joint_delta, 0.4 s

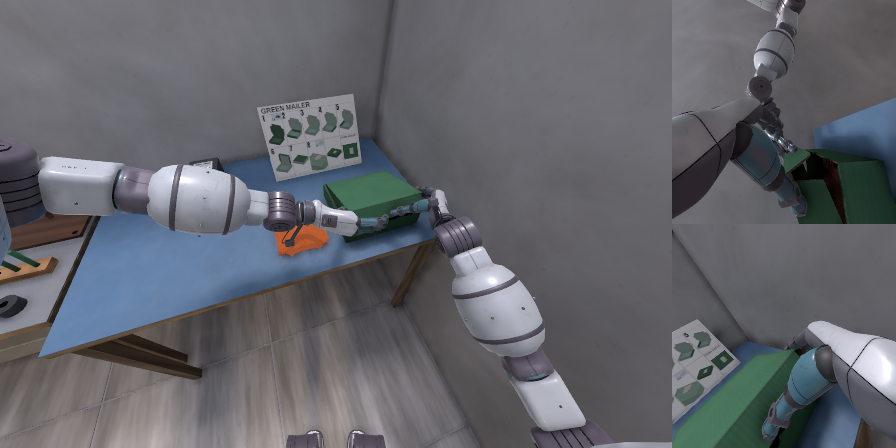R joints 24 29 -10 118 5 -52 93, 729 -244 923, 63 55 -55, 68 -73 5, 119, tips 20 -15 151, 29 128 154, 6 131 155. L joints 107 41 -119 111 55 15 -45, 641 -78 945, 66 -59 -46, 57 80 -22, 119, tips 21 15 151, 30 -129 154, 6 -130 154. Torso joints 495. Base. Head 0 50. Camera 183 0 1457, 64 0 -77, 0 -100 0

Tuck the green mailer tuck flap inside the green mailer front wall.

R498464496503438479510495t502496499i501484504m500500500 L508487485491489520511490t498483504i500499500m500500500
